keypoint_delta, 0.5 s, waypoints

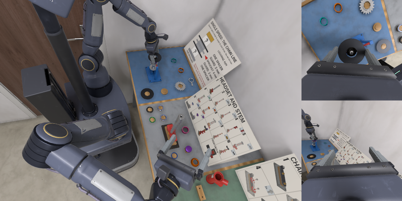R 172 539 157, 57 10 82, 76 -43 -48, 110. L 105 835 820, 27 96 -7, -27 1 -96, 86. Base. Camera 995, 8 86 50, 100 -9 0

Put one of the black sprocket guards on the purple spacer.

R501500500 L501511500503501512497500490 B500500500
